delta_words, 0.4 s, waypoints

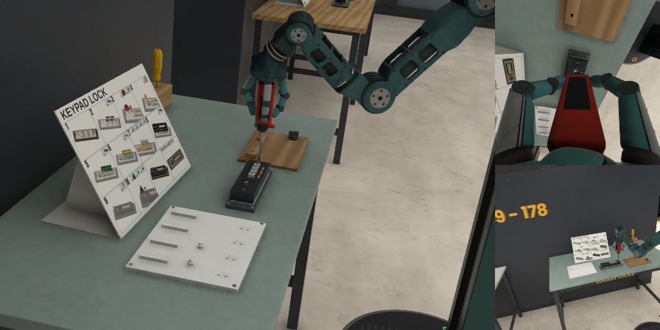R 92 564 1619, 0 100 -2, 86 -1 -50, 41, tips 0 -30 151, 26 15 151, -23 13 151. Base. Camera 744, 4 40 91, 100 -9 0

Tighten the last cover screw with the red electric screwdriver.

R down 4 tipaway 0 close 15t501532483i466468471m523485487 B500500500
